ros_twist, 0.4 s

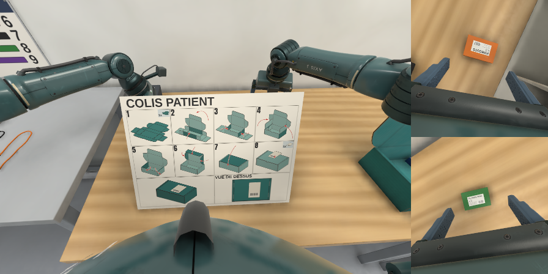R 676 -275 95, 35 -10 -93, -25 -97 1, 105. L 571 115 96, 8 -41 -91, -98 -21 1, 110. Base. Head -3 47. Camera 110 -4 479, 69 -3 -73, -5 -100 0

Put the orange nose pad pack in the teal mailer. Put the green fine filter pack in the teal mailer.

right_twist: {linear: {x: 0.008, y: 0.007, z: -0.001}, angular: {x: 0.00, y: 0.00, z: 0.00}}
right_gripper: {position: 0.105}
left_twist: {linear: {x: 0.016, y: -0.102, z: -0.004}, angular: {x: -0.01, y: -0.01, z: -0.13}}
left_gripper: {position: 0.110}
cmd_vel: {linear: {x: 0.000, y: 0.000}, angular: {z: 0.000}}
head: {pan: 0.00, tilt: 0.00}
